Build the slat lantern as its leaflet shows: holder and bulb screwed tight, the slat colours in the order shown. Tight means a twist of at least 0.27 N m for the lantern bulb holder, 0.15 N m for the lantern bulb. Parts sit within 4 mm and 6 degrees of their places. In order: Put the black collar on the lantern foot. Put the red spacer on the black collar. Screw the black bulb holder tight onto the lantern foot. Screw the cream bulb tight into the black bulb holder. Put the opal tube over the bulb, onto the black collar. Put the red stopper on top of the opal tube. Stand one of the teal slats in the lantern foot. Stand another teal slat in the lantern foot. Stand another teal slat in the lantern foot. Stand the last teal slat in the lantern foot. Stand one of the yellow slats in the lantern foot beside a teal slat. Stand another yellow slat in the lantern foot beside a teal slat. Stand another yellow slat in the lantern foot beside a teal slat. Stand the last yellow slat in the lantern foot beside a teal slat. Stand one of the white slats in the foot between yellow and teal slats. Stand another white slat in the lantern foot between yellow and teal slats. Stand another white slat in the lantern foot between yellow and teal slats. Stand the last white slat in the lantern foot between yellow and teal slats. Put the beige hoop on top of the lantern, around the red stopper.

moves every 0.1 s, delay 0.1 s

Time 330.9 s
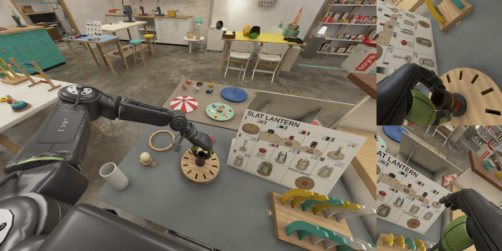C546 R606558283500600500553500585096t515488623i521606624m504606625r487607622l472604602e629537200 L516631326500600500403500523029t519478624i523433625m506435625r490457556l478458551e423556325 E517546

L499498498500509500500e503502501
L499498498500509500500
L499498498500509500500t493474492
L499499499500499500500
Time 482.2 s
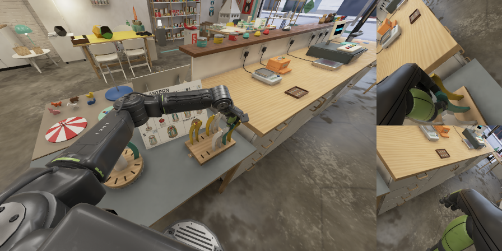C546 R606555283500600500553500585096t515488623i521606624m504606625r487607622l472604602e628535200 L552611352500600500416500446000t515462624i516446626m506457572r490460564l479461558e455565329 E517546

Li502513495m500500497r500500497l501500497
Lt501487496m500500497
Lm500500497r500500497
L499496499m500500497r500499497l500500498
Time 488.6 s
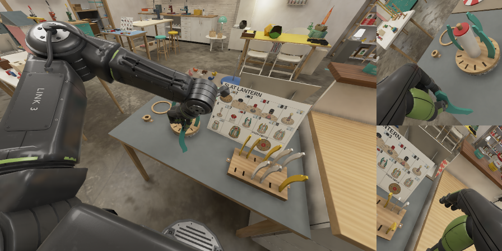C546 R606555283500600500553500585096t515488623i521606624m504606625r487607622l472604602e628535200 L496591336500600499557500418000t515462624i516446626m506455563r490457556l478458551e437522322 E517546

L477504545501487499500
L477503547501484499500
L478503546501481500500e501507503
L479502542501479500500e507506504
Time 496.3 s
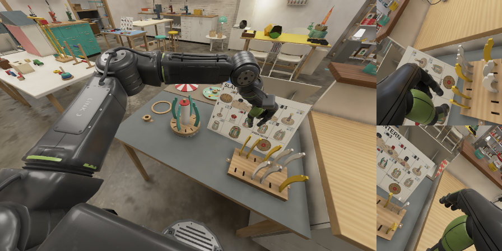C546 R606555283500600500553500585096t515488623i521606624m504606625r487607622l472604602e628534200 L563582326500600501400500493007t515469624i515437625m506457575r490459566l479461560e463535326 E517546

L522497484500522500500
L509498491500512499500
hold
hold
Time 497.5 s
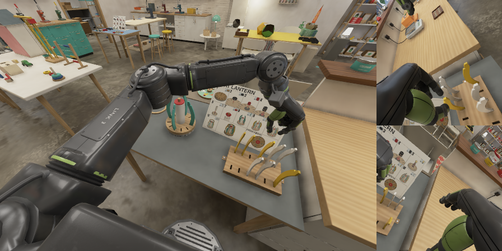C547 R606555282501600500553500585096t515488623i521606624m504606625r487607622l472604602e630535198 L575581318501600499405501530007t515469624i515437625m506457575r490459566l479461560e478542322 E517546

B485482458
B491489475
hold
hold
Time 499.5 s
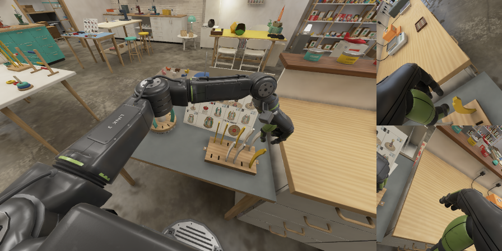C546 R605555283500600500553500585096t515488623i521606624m504606625r487607622l472604602e628534200 L575596319500600499405500531007t515469624i515437625m506457575r490459566l479461560e477551325 E517546

L498525499
L498523499
L498517500
L499511500t500496500i500505500
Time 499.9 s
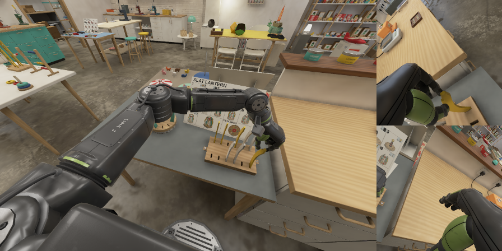C546 R606555283500600500553500585096t515488623i521606624m504606625r487607622l472604602e628534200 L575608319500600500405500531007t515469624i515437625m506457575r490459566l479461560e476556325 E517546

L499505499
Lt500496500i500505500
Lt500496500i501506500
Li501505500
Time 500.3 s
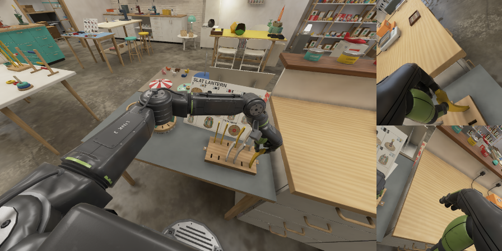C546 R606555283500600500553500585096t515488623i521606624m504606625r487607622l472604602e628534200 L575611318500600500405500531001t515465624i516442626m506457575r490459566l479461560e477558325 E517546

Lt500496500i501506500
Lt500499500i500503499
Lt501495498i501507497m500500499r500500499l500500499
Lt501490496i502511495m501500497r500500497l500500497
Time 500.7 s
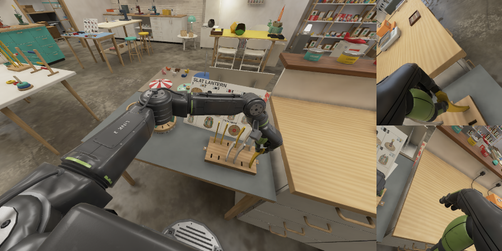C546 R606555283500600500553500585096t515488623i521606624m504606625r487607622l472604602e628534200 L575611319500600500405500531000t515464625i516445626m506457575r490459566l479461560e477558325 E517546

L499498500t501488496i502512495l501500497
L499493499m500500497r500500497
L498486498m500500497r500500497l501499498
L497476497m500500497l501500498
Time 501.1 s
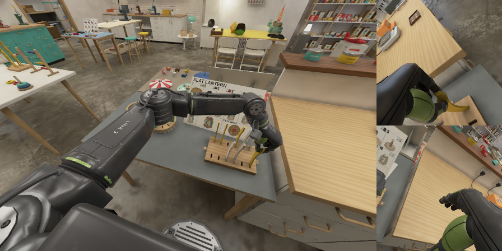C546 R605555283500600500553500585096t515488623i521606624m504606625r487607622l472604602e628534200 L575610319500600499405500531000t515463624i516446625m507456572r490460563l479461557e477558325 E517546

L494471494m500500497r500500497l500500498
L485472485m500500497r500500497l500500498
L475476477500499500500e479477506
L465481474500497500500m500500497r500499497l500499498e469477507
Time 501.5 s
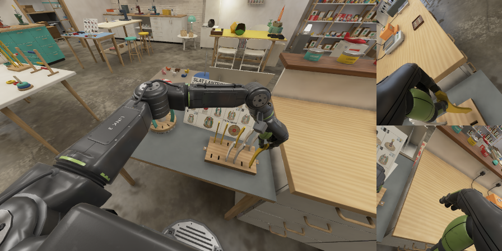C546 R605555283500600500553500585096t515488623i521606624m504606625r487607622l472604602e628534200 L572600316500600500405500531000t515462624i516446625m506456568r490460560l479460554e473552326 E517546

L457484477500495500500
L452487485499494500500m500500497l500499498
L450489493499493500500
L447491501499491501500m500499498r500499499l500499499
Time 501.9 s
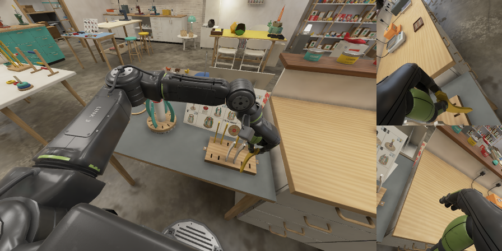C546 R605555283500600500553500585096t515488623i521606624m504606625r487607622l472604602e628534200 L555593307501600501403501524000t515462624i516446625m506456565r490459557l478459552e457543329 E517546

L444492506499489501500e445490495
L443494511499488500500
L443495516500487500500r499499499
L444497519500486501500
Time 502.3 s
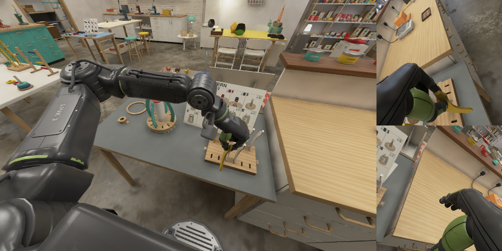C546 R606555283500600500553500585096t515488623i521606624m504606625r487607622l472604602e628535200 L532589309501600500400501509000t515462624i516446625m506455563r490458556l478458551e432540327 E517546

L445497522500486501500
L446498524500485500500e448504473
L447498526500485500500
L448499527499484501500
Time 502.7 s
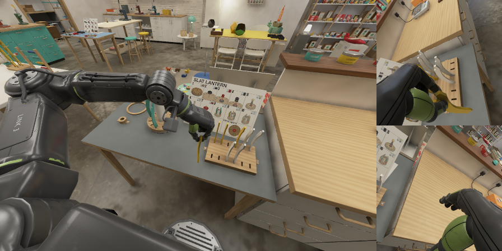C546 R606555283500600500553500585096t515488623i521606624m504606625r487607622l472604602e629535200 L509589319501600501401501487000t515462624i516446625m506455563r490457556l478458551e408542317 E517546

L449500529499483501500
L450500530500482500500
L451501531500482500500
L452501533500481500500
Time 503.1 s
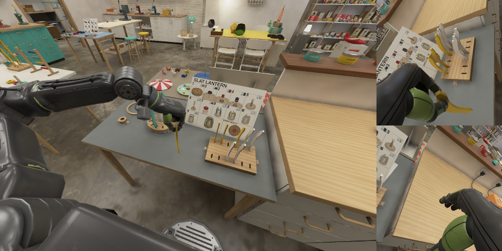C546 R606555283500600500553500585096t515488623i521606624m504606625r487607622l472604602e629535200 L487589332501600500407501462000t515462624i516446625m506455563r490457556l478458551e390547303 E517546

L454501534500480501500
L455502535500479501500
L456502537501478500500
L457503538501476500500
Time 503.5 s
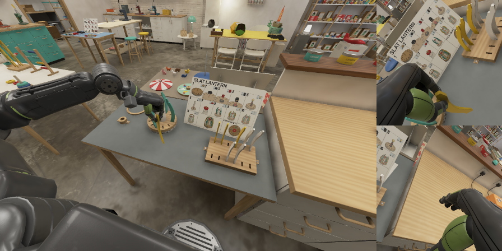C546 R606555283500600500553500585096t515488623i521606624m504606625r487607622l472604602e629535200 L467590347500600500423500436000t515462624i516446625m506455563r490457556l478458551e383550293 E517546

L458503539500475501500e498498495
L460503540500474501500
L463502541501474500500
L466504542500472500500
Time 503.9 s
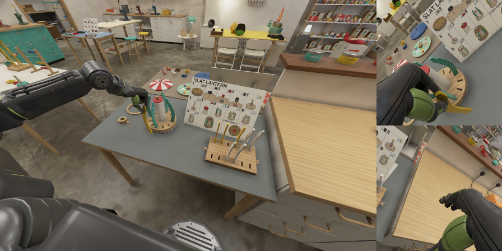C546 R606555283500600500553500585096t515488623i521606624m504606625r487607622l472604602e629535200 L447592367500600500456500410000t515462624i516446625m506455563r490457556l478458551e382550292 E517546

L468504544500470501500
L471504546501469501500
L475504545501469500500
L483503536501475500500e520495524
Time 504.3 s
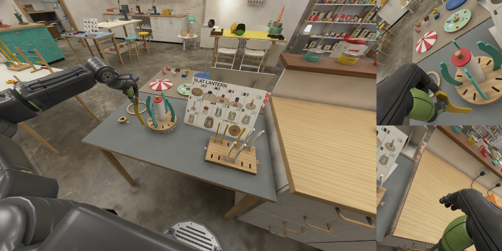C546 R606555283500600500553500585096t515488623i521606624m504606625r487607622l472604602e629535200 L434594384500600500493500400000t515462624i516446625m506455563r490457556l478458551e386550298 E517546

L490502525501482501500e516494517
L496499512501490501500t503489496i502511496
hold
L500498499
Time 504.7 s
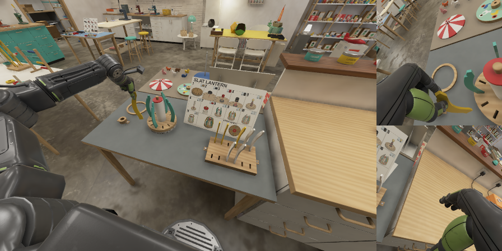C546 R606555283500600500553500585096t515488623i521606624m504606625r487607622l472604602e629535200 L428595395500600500522500402000t515462624i516446625m506455563r490457556l478458551e392548305 E517546

hold
L501500499
L506501500
L510501502500499501500
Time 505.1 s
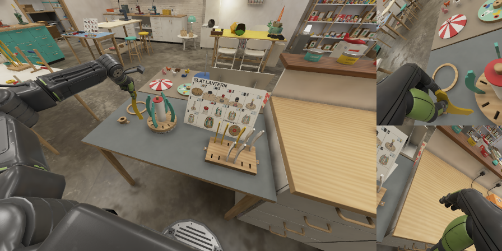C546 R606555283500600500553500585096t515488623i521606624m504606625r487607622l472604602e629535200 L429595396500600501522500402000t516462624i517446625m506455563r490457556l478458551e393548306 E517546

L517503504501498502500
L522506506
L523507508501499501500
L519507509
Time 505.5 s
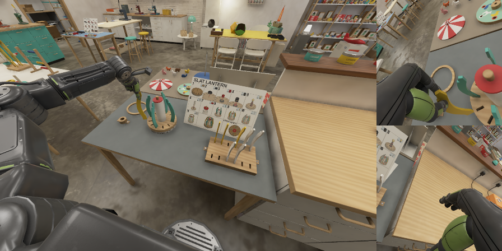C546 R606555283500600500553500585096t515488623i521606624m504606625r487607622l472604602e629535200 L435597398498600501524502403000t516462624i517446625m506455563r490457556l478458551e397548310 E517546

L513505507
L507502504
L502500501
hold
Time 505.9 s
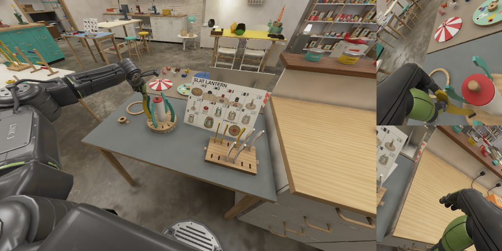C546 R606555283500600500553500585096t515488623i521606624m504606625r487607622l472604602e629535200 L441600401498600501524502403000t516462624i517446625m506455563r490457556l478458551e402549314 E517546

hold
hold
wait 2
L500499499
hold
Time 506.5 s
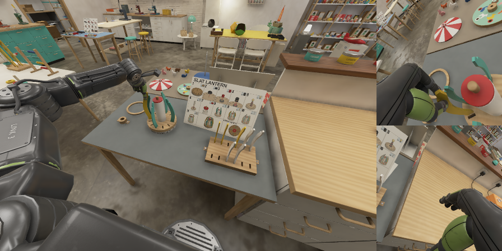C546 R606555283500600500553500585096t515488623i521606624m504606625r487607622l472604602e629535200 L441600401498600502524502403000t516462624i517446625m506455563r490457556l478458551e402549314 E517546

L501499499
hold
Lt501490497
hold
L499499498
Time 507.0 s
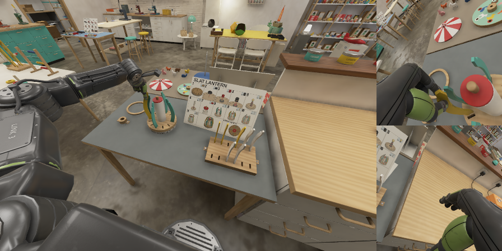C546 R606555283500600500553500585096t515488623i521606624m504606625r487607622l472604602e629535200 L442600401498600502524502403000t516462624i517446625m506455563r490457556l478458551e402549314 E517546

L498501496
L498502495
L498502495
L498501496
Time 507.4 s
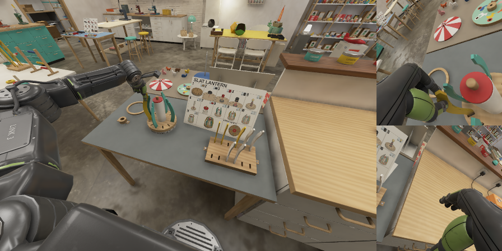C546 R606555283500600500553500585096t515488623i521606624m504606625r487607622l472604602e629535200 L441601400498600502524502403000t515462624i517446625m506455563r490457556l478458551e401549313 E517546

L499502497
L500502498
L500501499
L499501499
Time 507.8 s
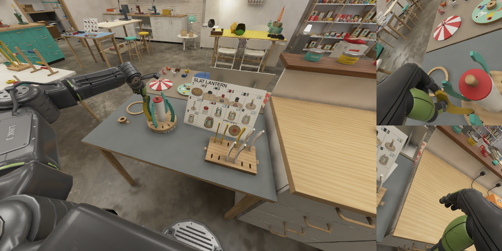C546 R606555283500600500553500585096t515488623i521606624m504606625r487607622l472604602e629535200 L441603399498600502524502403000t515462624i517446625m506455563r490457556l478458551e400549313 E517546

L499501499
L500502499
L500503499
L500504499
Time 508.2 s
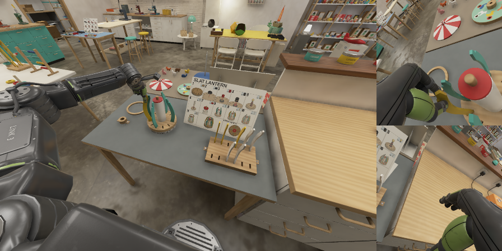C546 R606555283500600500553500585096t515488623i521606624m504606625r487607622l472604602e629535200 L441604399498600502524502403000t515462624i517446625m506455563r490457556l478458551e400550313 E517546

L500504499
L500504499
L500504499
L500504499
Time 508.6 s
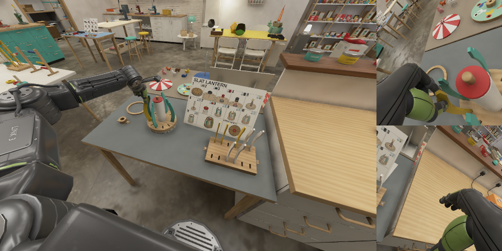C546 R606555283500600500553500585096t515488623i521606624m504606625r487607622l472604602e629535200 L441606399498600502524502403000t515462624i517446625m506455563r490457556l478458551e401551313 E517546

L500503499
L499503499
L499504499
L499503499
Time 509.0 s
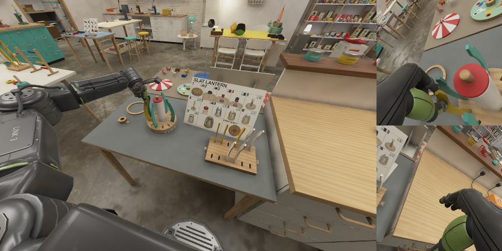C546 R606555283500600500553500585096t515488623i521606624m504606625r487607622l472604602e629535200 L441608399498600502524502403000t515462624i517446625m506455563r490457556l478458551e401552313 E517546

L500498499
hold
hold
hold
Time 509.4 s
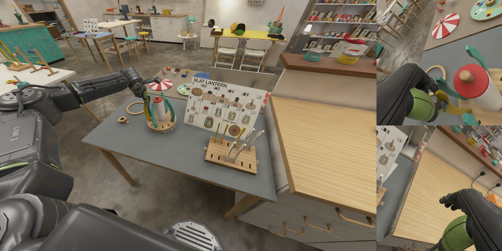C546 R606555283500600500553500585096t515488623i521606624m504606625r487607622l472604602e629535200 L441608399498600502524502403000t515462624i517446625m506455563r490457556l478458551e401552313 E517546

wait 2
Lt501493498i501507498
L500499499500499500500t500499500i500501500
Lt500502500i500498500
Lt500504500i500496500
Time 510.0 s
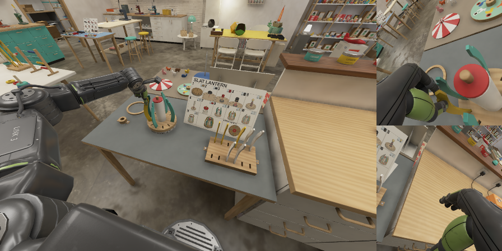C546 R606555283500600500553500585096t515488623i521606624m504606625r487607622l472604602e629535200 L441608399498600502525502403000t515463624i516446626m506455563r490457556l478458551e401552313 E517546

Lt500505500i499493500m500500502r500501501l500501501
Lt500505500i499494500m500500504r501503503l500500503
Lt500502500m500501504r500502506l500501504
Lm500503505r500501504l501503504
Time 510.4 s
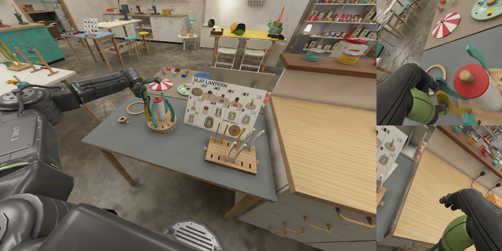C546 R606555283500600500553500585096t515488623i521606624m504606625r487607622l472604602e629535200 L441608399498600502525502403005t515468624i516440626m506455565r490459557l478459552e401552313 E517546

Lm500502505r500500503l501502505
Lm500500503r500500502
L499495499m500500502r500500502
L499490499m500500502r500500502l500500502
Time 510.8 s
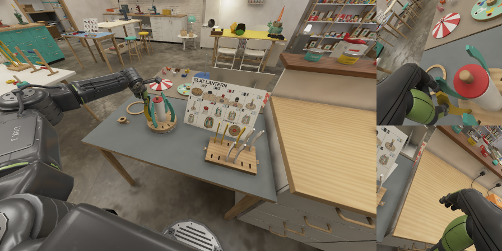C546 R606555283500600500553500585096t515488623i521606624m504606625r487607622l472604602e629535200 L441608399498600502525502403005t515468624i516438626m507457571r490460562l478461558e401552313 E517546

L500481499500501500500m500500502r500500502
L501472498500502500500t500501500m500500502r500500502
L507468496500507500500m500499502r500500502
L517468492500515500500
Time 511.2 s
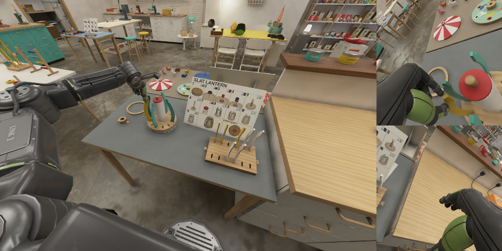C546 R606555283500600500553500585096t515488623i521606624m504606625r487607622l472604602e629535200 L441601399498600502524502403006t515468624i516438626m507457573r490460565l478461560e400549313 E517546

L528471487500524500500
L539474482500532500500e499491498
L547480479499536500500
L551484478499536500500
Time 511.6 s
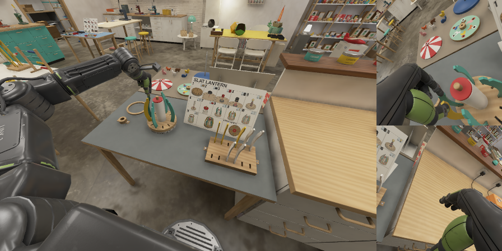C546 R606555283500600500553500585096t515488623i521606624m504606625r487607622l472604602e629535200 L453588394498600502490502401007t515469624i516438626m507457574r490460566l478461560e399546311 E517546

L552490477500536500500
L552494476500534499500
L553498476499533499500e518500513
L553501476499532500500e521500514
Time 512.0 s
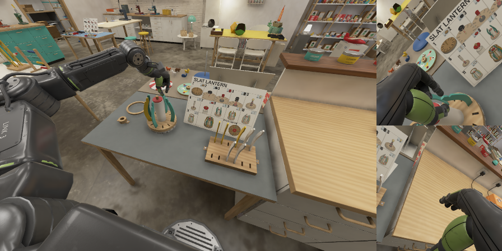C546 R606554283500600500553500585096t515488623i521606624m504606625r487607622l472604602e629534200 L475583384499600502441501420007t515469624i516438626m507457574r490460566l478461560e403545315 E517546

L552503476500530500500e526501516
L552506476500529500500
L551508476500529500500
L551509477500529500500
